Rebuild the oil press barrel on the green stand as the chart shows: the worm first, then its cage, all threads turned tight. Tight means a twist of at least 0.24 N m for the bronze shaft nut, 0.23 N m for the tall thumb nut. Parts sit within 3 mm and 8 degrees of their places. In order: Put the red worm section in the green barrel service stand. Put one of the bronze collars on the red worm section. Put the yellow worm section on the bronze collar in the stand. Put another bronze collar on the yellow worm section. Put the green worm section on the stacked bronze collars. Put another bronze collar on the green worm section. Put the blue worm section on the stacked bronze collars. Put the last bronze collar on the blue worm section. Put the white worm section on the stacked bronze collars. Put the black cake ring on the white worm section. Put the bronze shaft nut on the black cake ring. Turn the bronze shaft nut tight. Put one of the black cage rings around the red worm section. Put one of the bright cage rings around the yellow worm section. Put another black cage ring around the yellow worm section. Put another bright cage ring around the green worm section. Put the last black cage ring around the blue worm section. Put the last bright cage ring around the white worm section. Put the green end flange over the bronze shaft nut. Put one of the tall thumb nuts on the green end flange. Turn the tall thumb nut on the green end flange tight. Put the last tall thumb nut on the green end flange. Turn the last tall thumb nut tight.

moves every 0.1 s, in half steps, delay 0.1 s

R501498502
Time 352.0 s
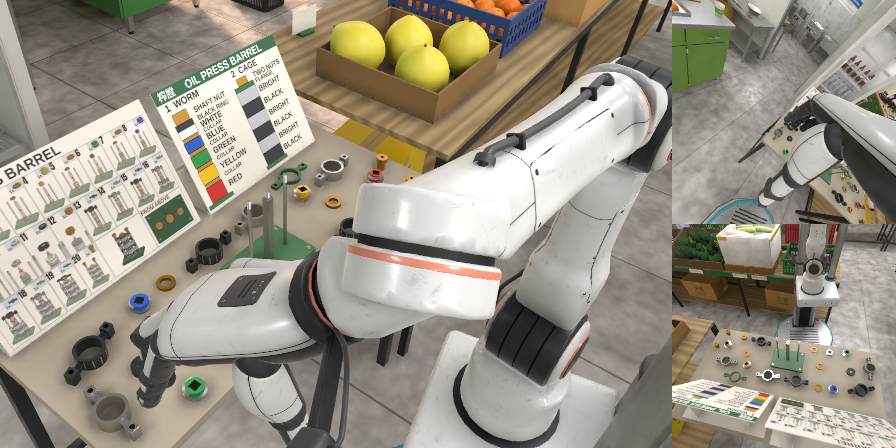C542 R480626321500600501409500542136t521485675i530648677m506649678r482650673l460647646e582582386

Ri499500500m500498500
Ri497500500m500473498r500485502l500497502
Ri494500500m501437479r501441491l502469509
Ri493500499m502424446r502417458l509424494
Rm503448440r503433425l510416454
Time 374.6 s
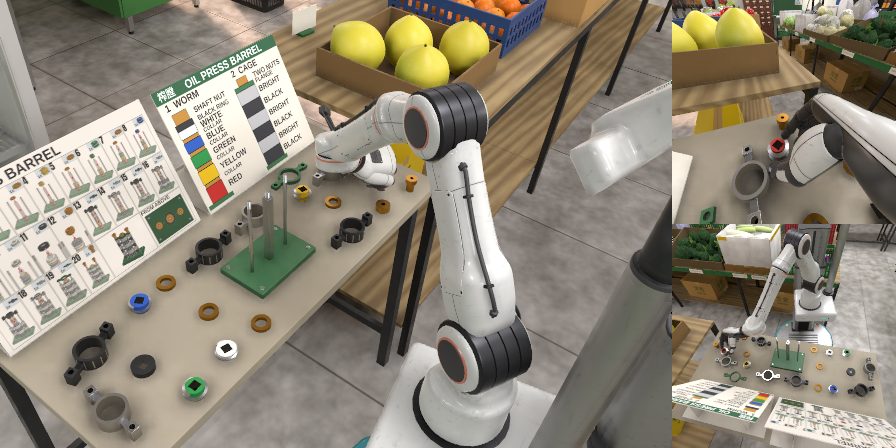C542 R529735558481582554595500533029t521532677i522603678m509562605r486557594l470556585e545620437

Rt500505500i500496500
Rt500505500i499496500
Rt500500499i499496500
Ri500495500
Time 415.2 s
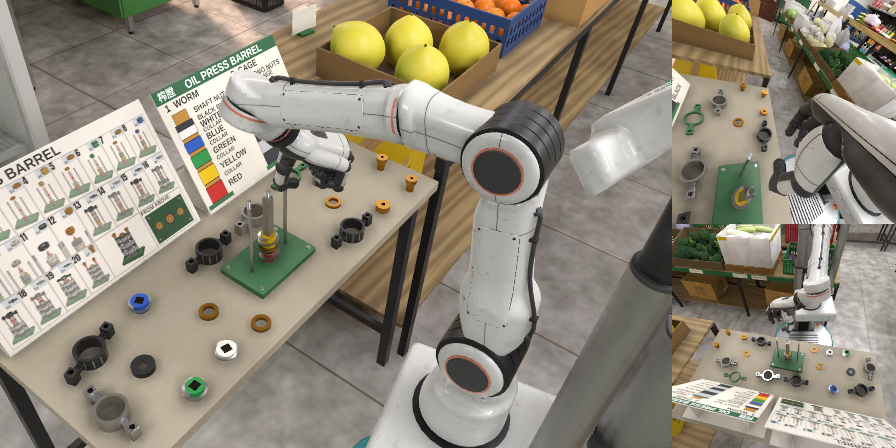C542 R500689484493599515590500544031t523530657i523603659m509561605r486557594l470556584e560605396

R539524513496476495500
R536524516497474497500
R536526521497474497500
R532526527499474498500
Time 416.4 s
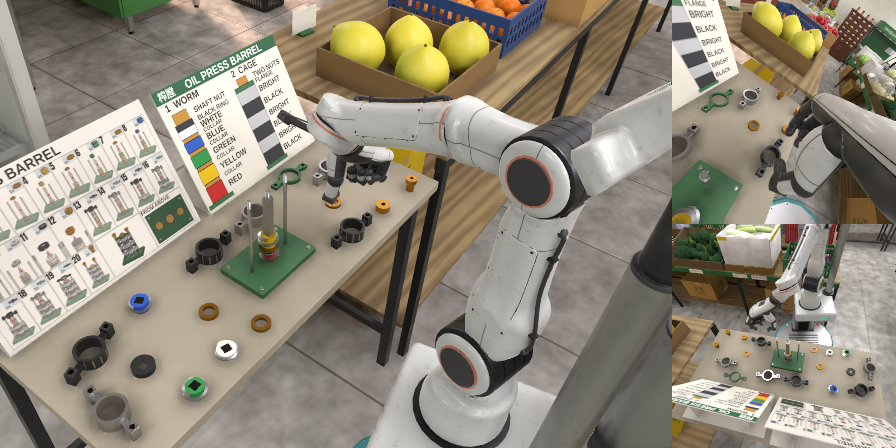C542 R515705503490599506549500587031t523530657i523603659m509561605r486557594l470556584e567604391

R496512548505474511500
R496514548505474511500
R497514546506474513500
R498516543506476513500
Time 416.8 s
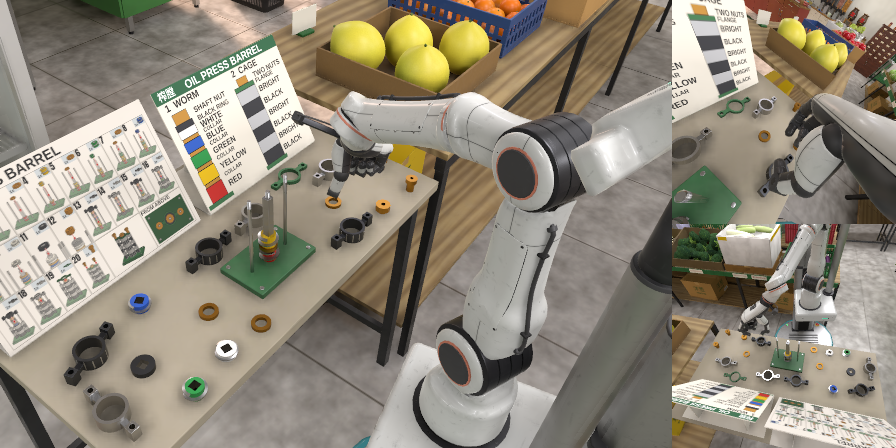C542 R514709513482598504530501595031t523530657i523603659m509561605r486557594l470556584e565604395

R499520540505476515500
R497518537505478515500
R500514529504484514500
R500512520502488510500
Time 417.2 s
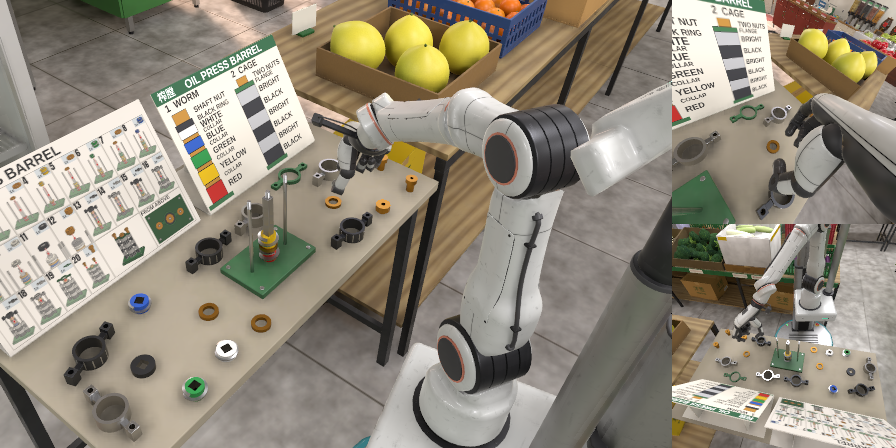C542 R513713521473596503514501599031t523530657i523603659m509561605r486557594l470556584e564605399

R500514515502490510500
R499512518502490510500
R500514515502490508500
R500516513500488509500
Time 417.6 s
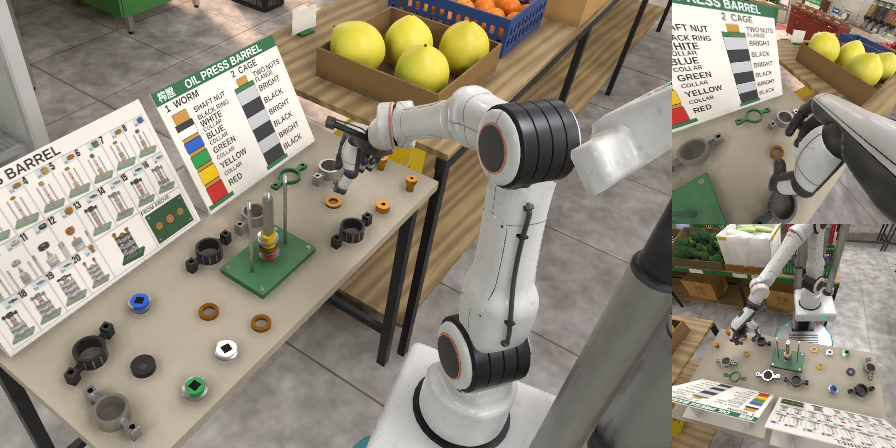C542 R513716525466594501504500600031t523530657i523603659m509561605r486557594l470556584e563605406

R499518512501488511500
R500516513501490511500
R499518512501490511500
R500524513500486515500
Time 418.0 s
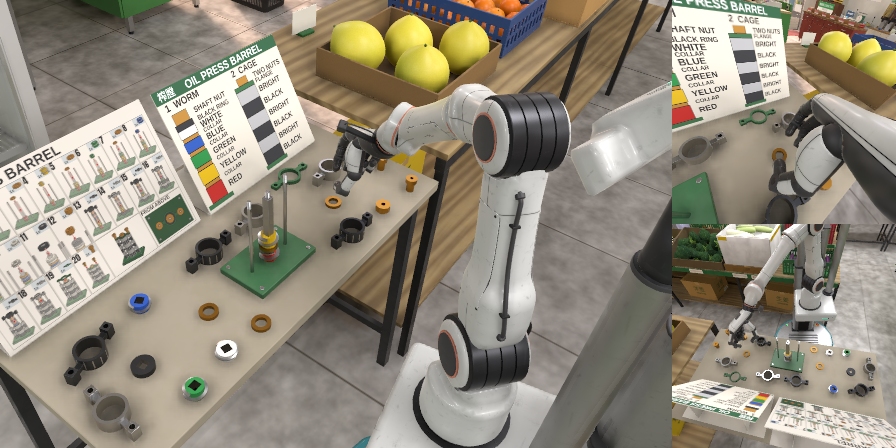C542 R513720528460592497495501600031t523530657i523603659m509561605r486557594l470556584e562607412

R501530513499480518500
R502536514497478521500
R501544513496476524500
R502546508497480521500
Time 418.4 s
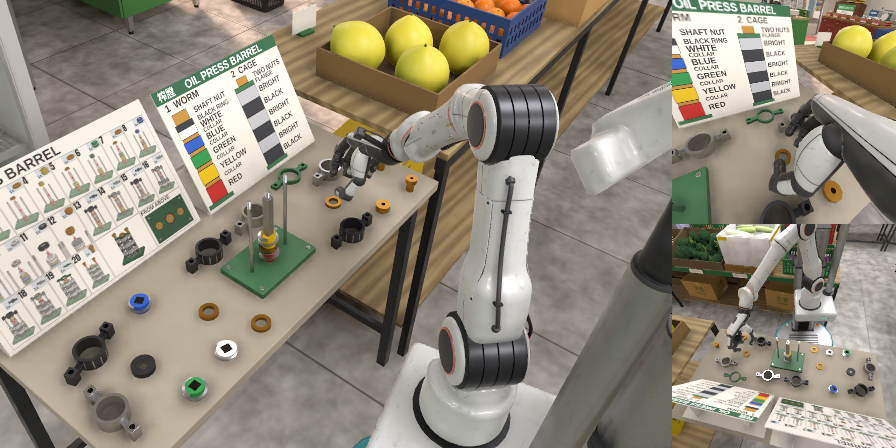C542 R513727530450586489480501598031t523530657i523603659m509561605r486557594l470556584e564611427

R502542504498490514500
R500532500
R499518498
R500508496
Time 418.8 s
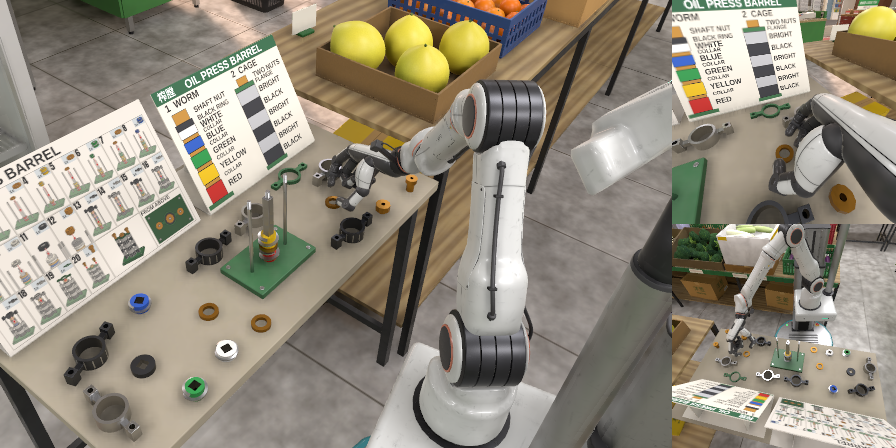C542 R512735531444581484473500596031t523530657i523603659m509561605r486557594l470556584e565615435

hold
hold
hold
hold
hold
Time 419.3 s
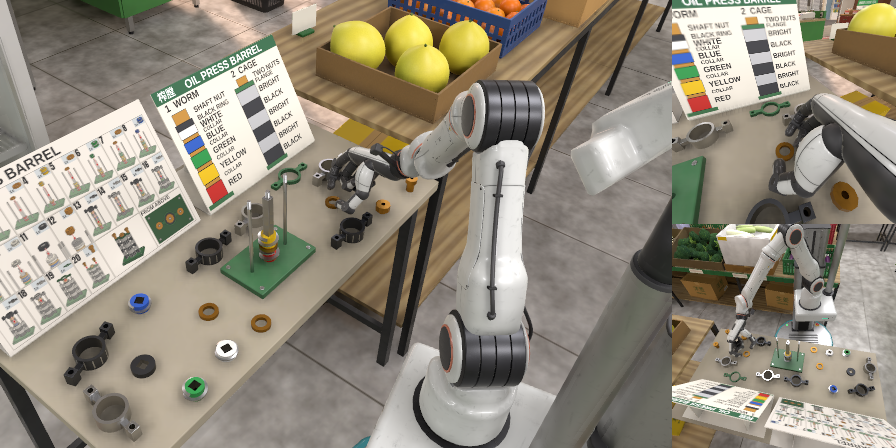C542 R512736531444581484474500596031t523530657i523603659m509561605r486557594l470556584e565615435

R497498499
R497498497
hold
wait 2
R499510503t500501501i500499500
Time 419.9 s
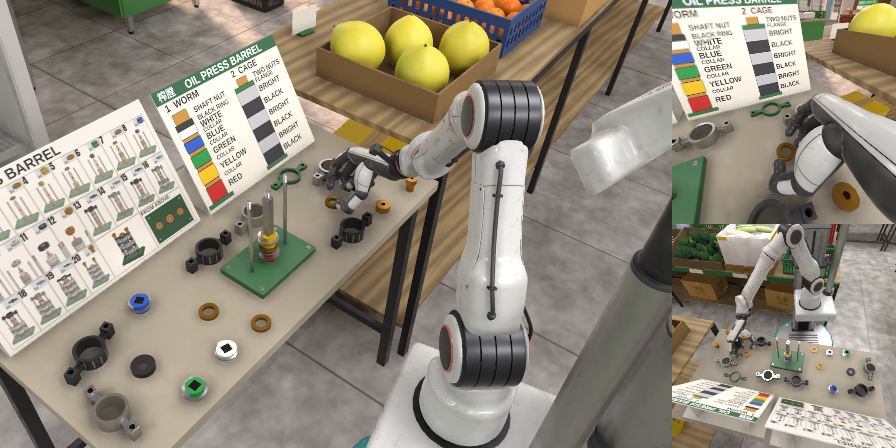C542 R512736531444581484474500596031t523530657i523603659m509561605r486557594l470556584e564615435

R496524506t500503500i500496499m500500499r500500498l500500499
R496526506t500501500i500499499m499500500r500499500l500499500
R498520501t500503499i500498499m500500499r500500499l500500499
R499514498t501504499i501496499m500500496r500500496l501501496
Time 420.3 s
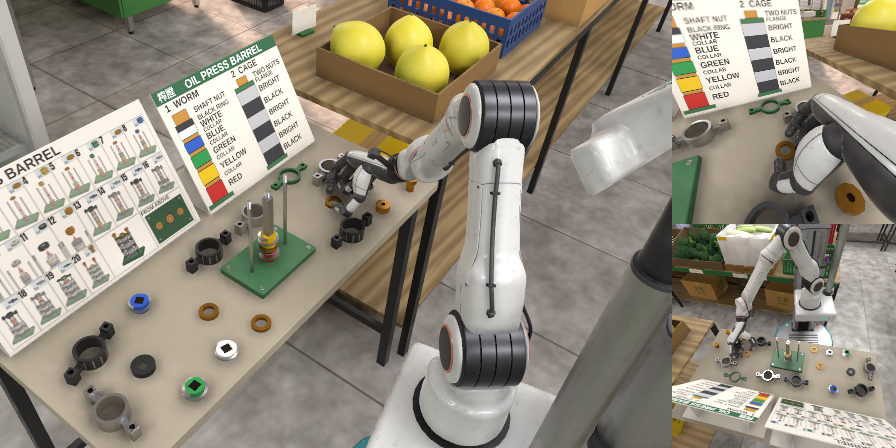C542 R511740532444581484473501596028t522532657i523601658m509561605r486557593l470555584e564618439

R499512498t501505498i501495498m500500495l501501496
Rt500502499i500499499m500500495r500500496l501501496
R499506498502500499500t499500498i500501499m500500496r500500496l501501497
Rt499498499i500503500m500500496r500501496l500501497
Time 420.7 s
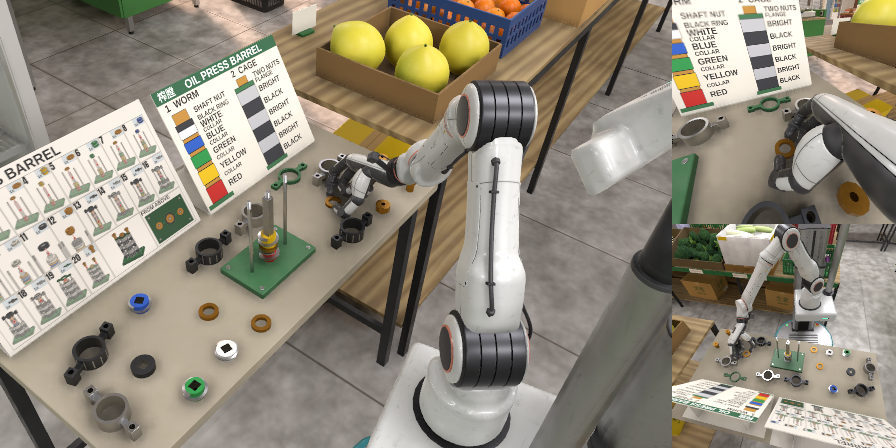C542 R511742532444581484474500596022t525536655i524596656m509562599r486557588l470557579e564618440

Rm500501497
R501504497t499503500i500497500m500501501r500501500l500500501
Rt500509498i501492498
Rt500514496i502487496m500500499r499501499l501500500
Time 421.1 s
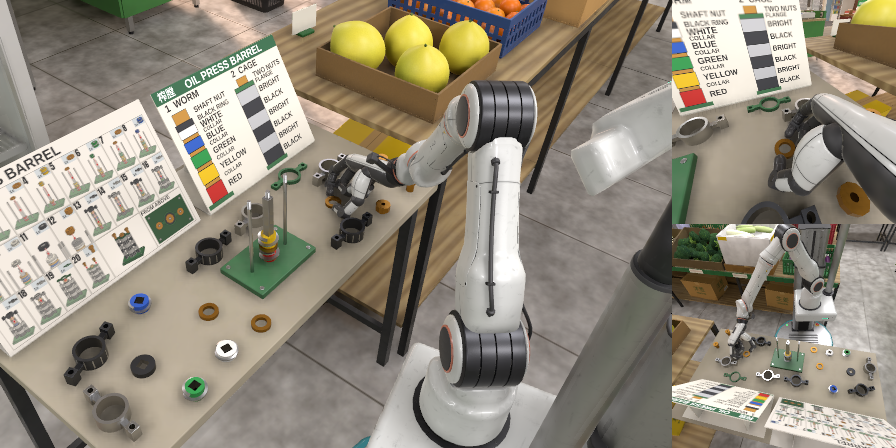C542 R511742532444581485474500596019t525538654i524594655m509562597r486558586l470557578e564618440

Rt500515495i502486495m500500496r499501497l500501497
Rt500514496m500500496r500501496
Rt500515496m500500496r500501496l500501497
Rt501515495i503486494m500501496r500501497l500501497
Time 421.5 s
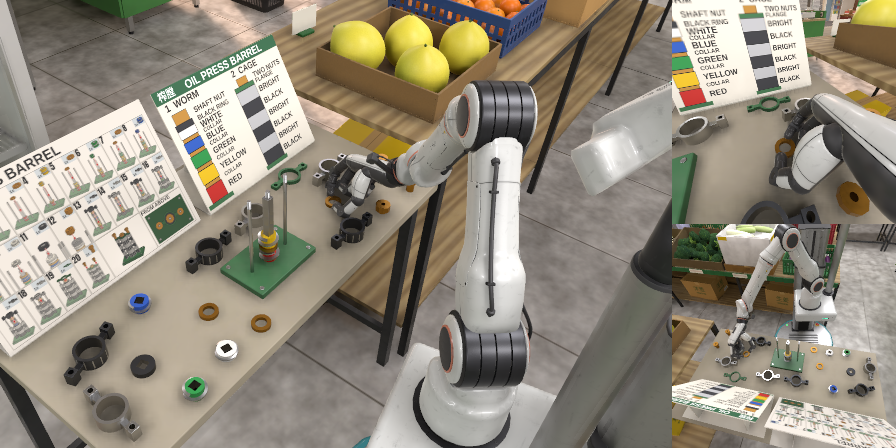C542 R512742532444581485474500596016t525540654i524593655m509563593r486559582l469559575e564618440

Rr499502498
R499502498m500501498r499502498
R498496496
R498486496
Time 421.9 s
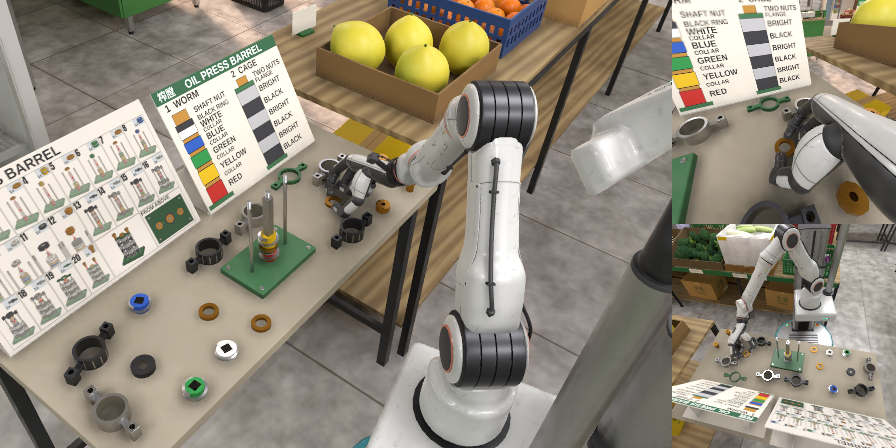C542 R512742532444581485474500596017t525540654i525593655m509564589r485561580l469559572e564618439

R498476496t501512495i501487495
R500466496t501508497i500492497m500500499r500501499l500500499
R500456491500494500500t501505498i500495498
R499446483500488500500t501506498i501494498
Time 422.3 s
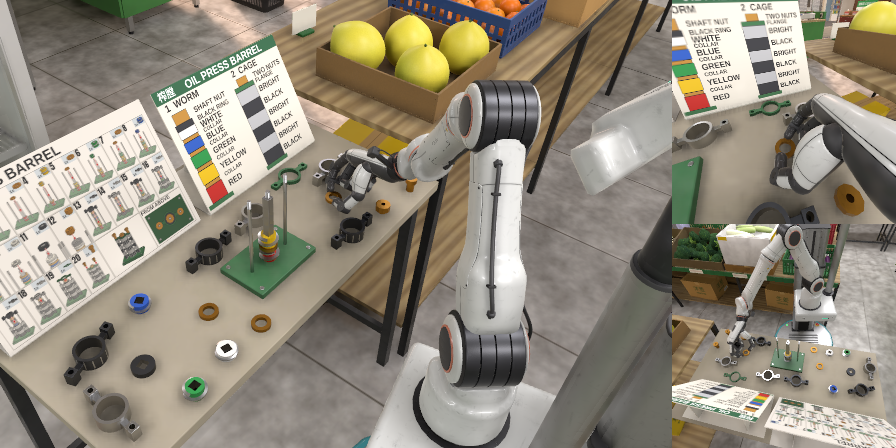C542 R511736531444581484472500596017t524540654i524593655m509564588r485561579l468559572e564616435

R498434468500478500500t501508497i501493497l501500500
R498426453500470500500t501510496i502491497m500500501
R498422439498464501500t501511495i502489496l501500501
R497422431498462501500t501513495i502488495
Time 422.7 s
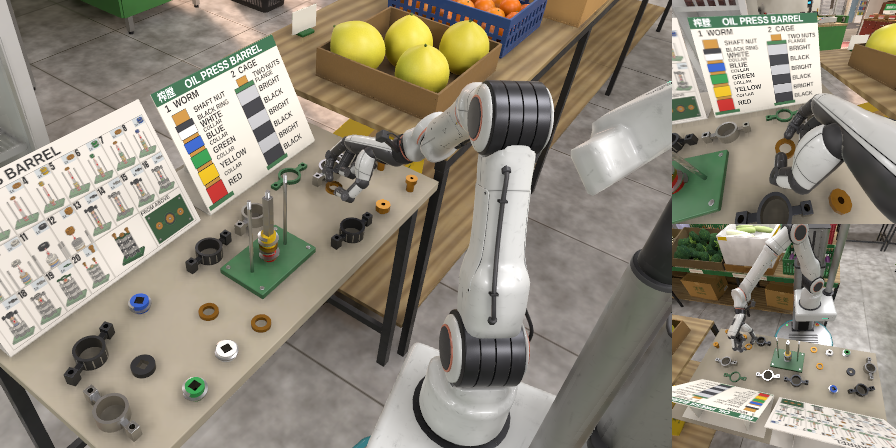C542 R511721522448582474454499589017t525540654i525593656m509564589r486562579l468560572e565611426

R496424429497462499500t502514494i502486494
R495422427497462499500
R495424427496460502500t502517494i503484494
R494422426496460502500
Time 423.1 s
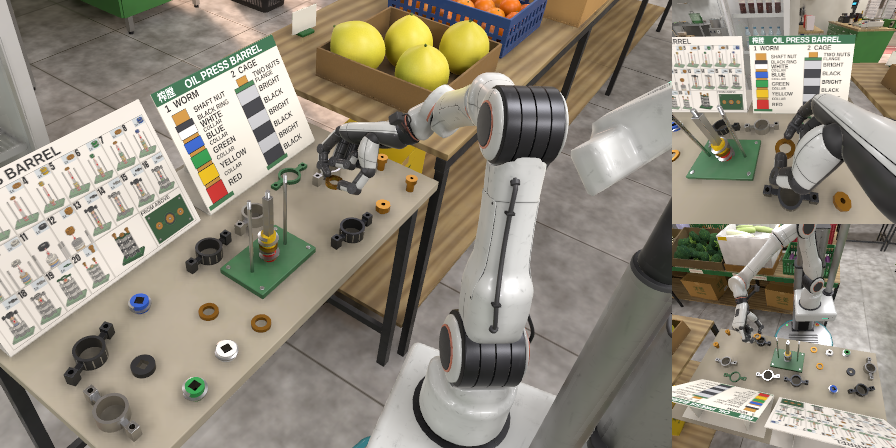C542 R510705506457582462432499574017t525540655i525592656m509564589r486562579l468560572e566608417

R489424428496460500500
R480428428496462500500
R458438433496462500500
R436450437496460502500
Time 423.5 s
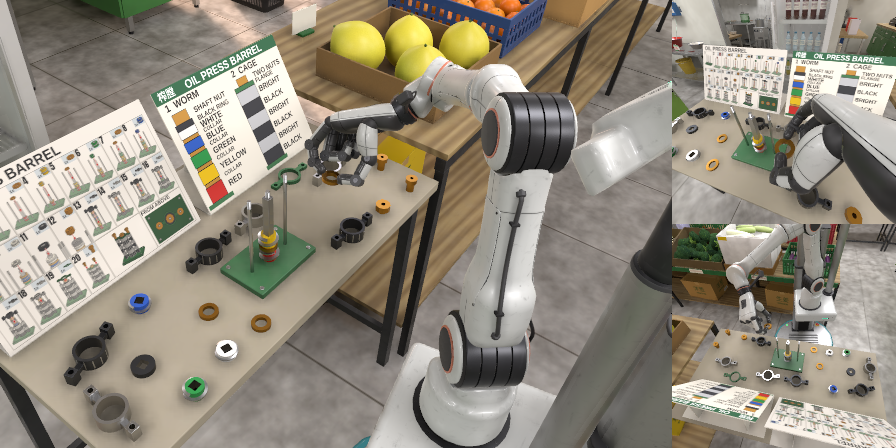C542 R505690490470582452415500553016t525540655i525592656m509564589r486562579l468560572e565606410

R414470452496460502500
R403488466496462502500
R405500476498468501500
R419504482498474501500
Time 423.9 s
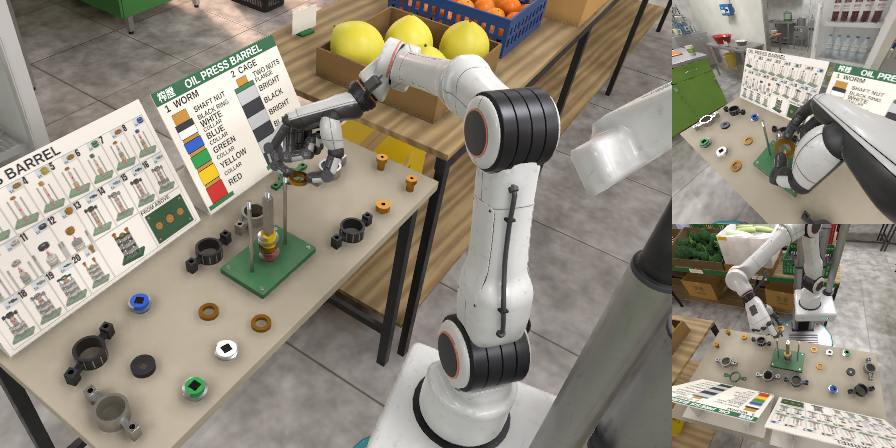C542 R487686482484582445404501528016t525540655i525592656m509564589r486562579l468560572e559608417

R439502487
R456502492499496503500
R477500493
R489500496t502515493i501487494
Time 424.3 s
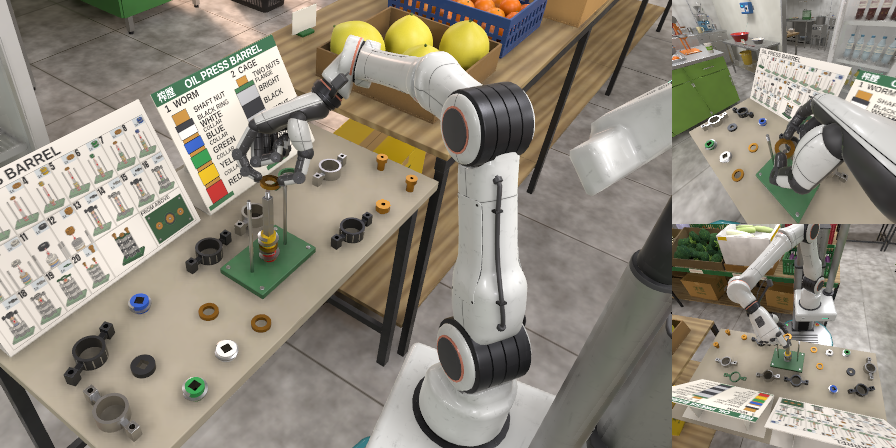C542 R477687480488581443402501521016t525540655i525592656m509564589r486562579l468560572e555610421

Rt502516493i501486494
Rt502512495i501490496m500500499l501500500
Rt501508497i501494498
hold
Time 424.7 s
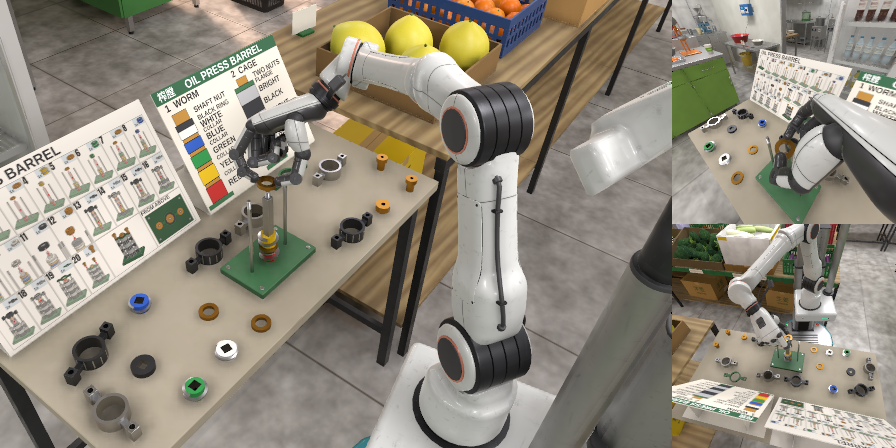C542 R476687480487581443402500522016t525540655i524592656m509564588r486562579l469560572e555610421

hold
R500506500506500495500
R500512500511500490500
R499512498508500494500t501509496i501493497m500500501
R501510497t501510495i501491496
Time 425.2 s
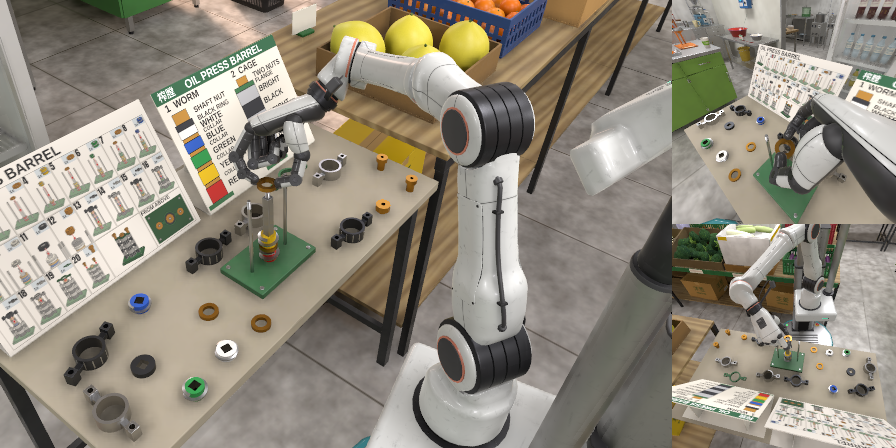C542 R476689480491584447402503522016t525540655i524592657m509564588r486562579l469560572e555610420

R501512497t501509496i501492497
R501514497t501508497i501493497
R502516499
R502514499
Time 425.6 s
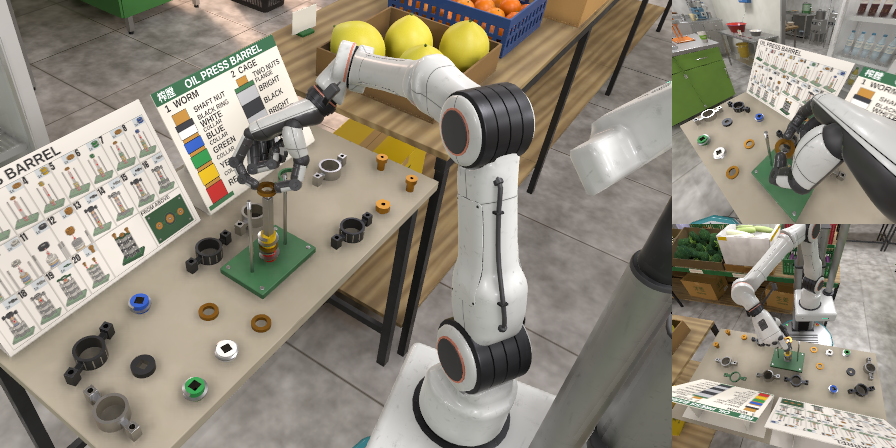C542 R476692480491584447402503522016t525540655i524592657m509564589r486562579l469560572e554610420

R502514499
R501514497
R501514497502500499500
R502512499
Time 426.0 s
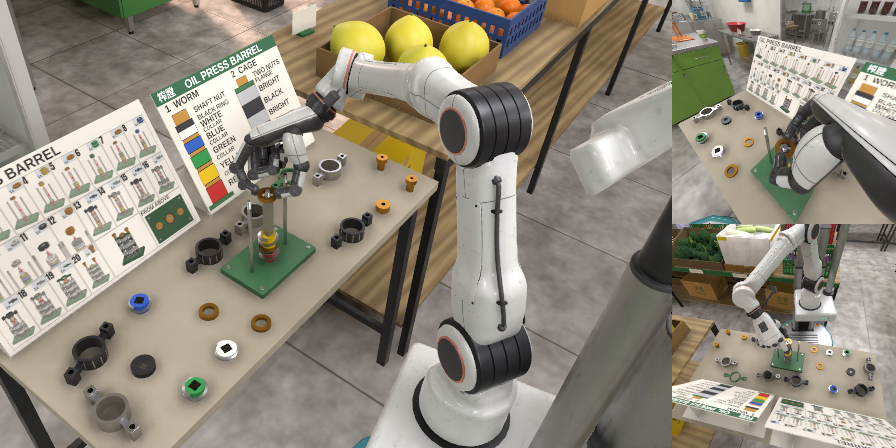C542 R477695480491584447402503522016t525540655i524592657m509564589r486562579l469560572e554610421

R502508499
hold
hold
hold
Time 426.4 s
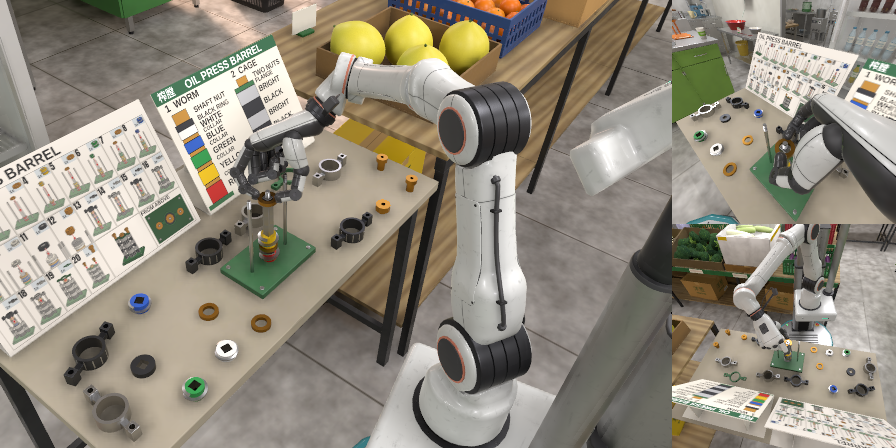C542 R477697480491585448402503522016t525540655i524592657m509564589r486562579l469560572e554610421

R499514498
R499532498
R502552499
R502560499
R502560499
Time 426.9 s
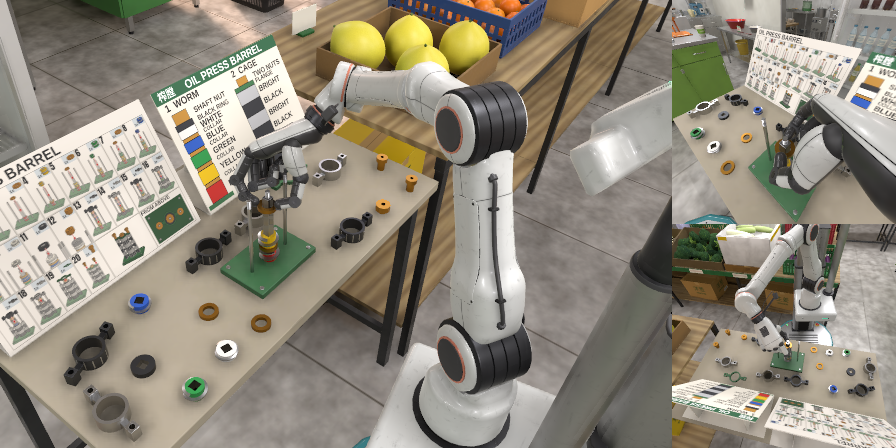C542 R477706480492585448402504522016t525540655i524592656m509564589r486562579l469560572e552612425

R501550497t501510496i502491496
R501540497t501512495i502489495
R499536498t501514495i502488495
R497530499t501515494i502486494
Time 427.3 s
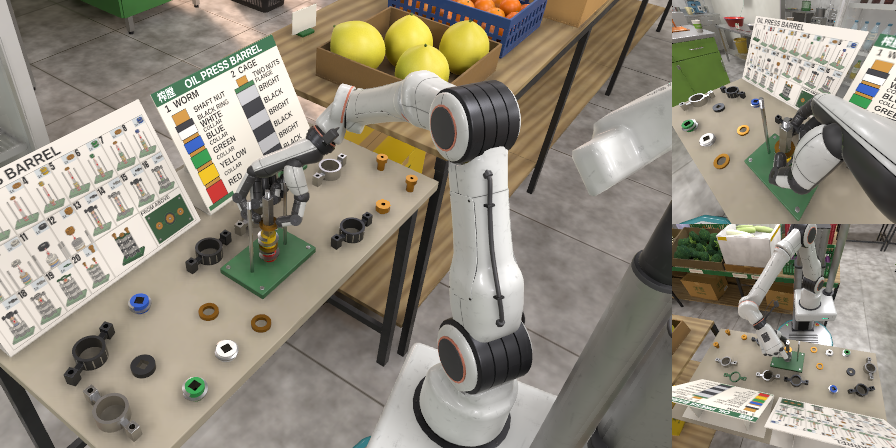C542 R477715480490585449403502523016t526540655i525592656m509564589r486562579l469560572e552613427

R496522500t501517493i502485493
R497512499i503485493
hold
hold
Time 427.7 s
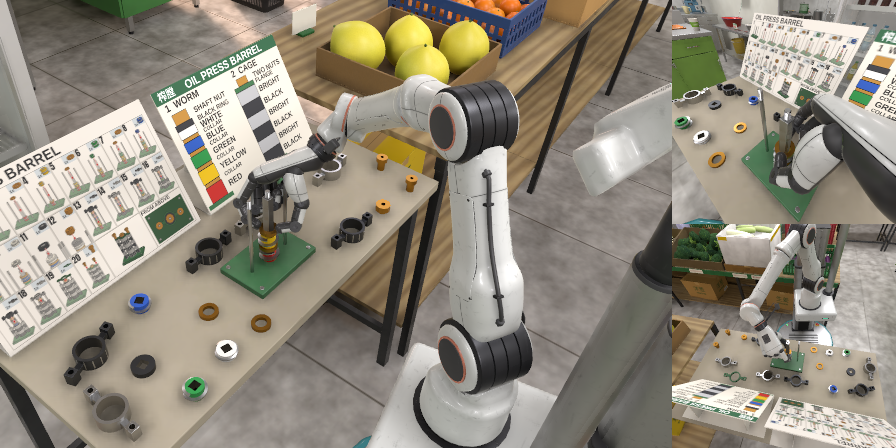C542 R477718481489586450403501524016t525540655i525592656m509564589r486562579l469560572e552613427

Rt501509497i501492497
R497512497493496494500t501500500i499500500l500500501
Rt500499500i499501500l500500501
Rt500498500i500502500l501500500
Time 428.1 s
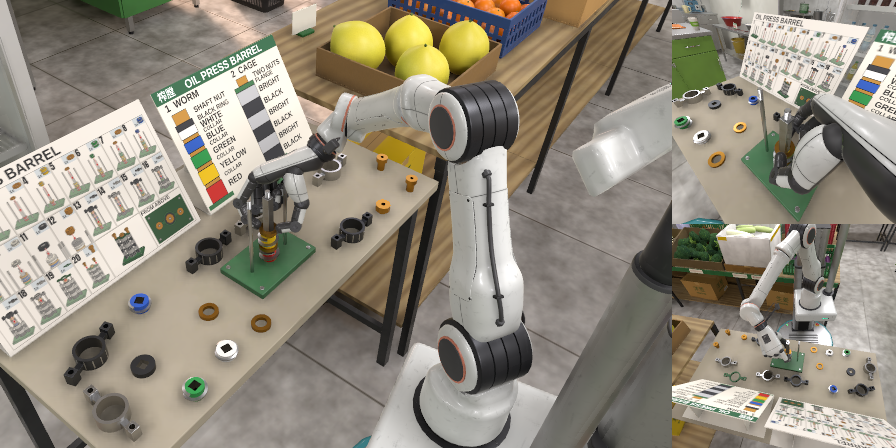C542 R477718481489586450403501524016t526540655i524592657m509564589r486562579l469560572e552613427

Rt499497500i500503500l501500500
Rt499497500i499503500
Rt498491502i499508502m500499506r500498505l501497503
Rt496490503i499507502m500499508l500498504
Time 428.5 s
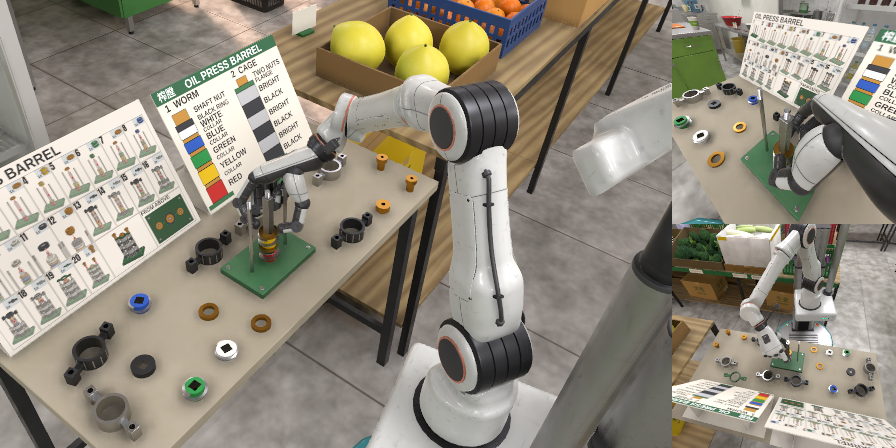C542 R477718481489586450403501524022t525536655i524596657m509564589r486562579l469559572e552613427

Rt496492503i499505502m500500508r500497509l501498507
Rt497496502m500500508r500499506l501499505
R497496495t498499501m500499507r500501505
R497472495m500499506r500500503l501500502
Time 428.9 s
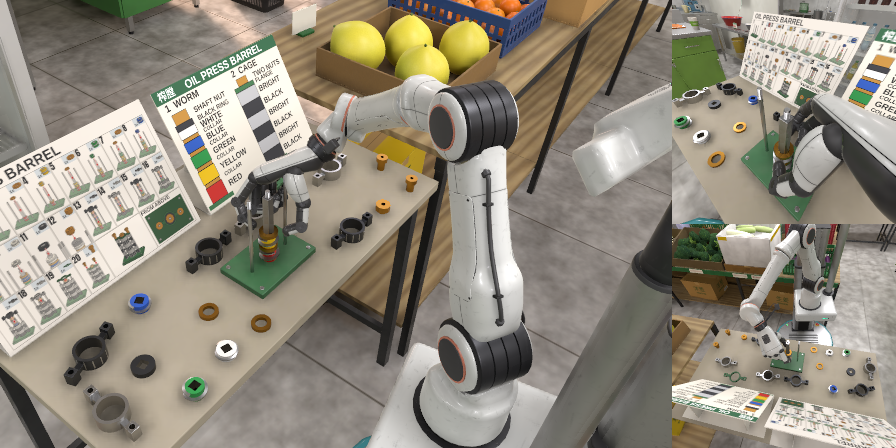C542 R477718481489586450403501524035t521527659i523602659m509563600r486558588l469556579e552613427

R497440497t501501500r500500503l501500502
R496410500t502502500l500500502
R497396499t502502499r500499502l500500503
R501390497t501503499
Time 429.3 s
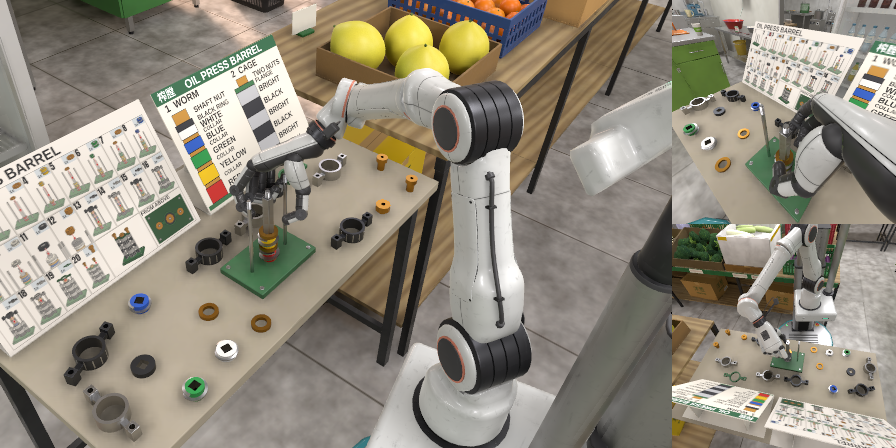C542 R476705480490585448403503523033t521528659i523602659m509562605r486559592l469556582e554611422

R498394492499492498500t501502499r500499501
R493408481502482499500r500499501l501499501
R487442462504472498500
R480482443506466499500
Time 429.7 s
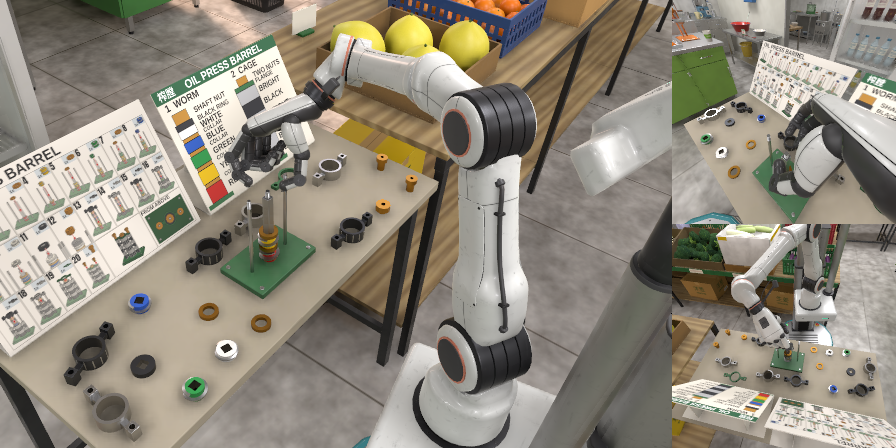C542 R476685478495586449401503515031t522530658i523602659m509562605r486557594l470555585e554609418

R474508430506462499500
R474520426507460501500
R475522428505460502500
R475522428505462502500
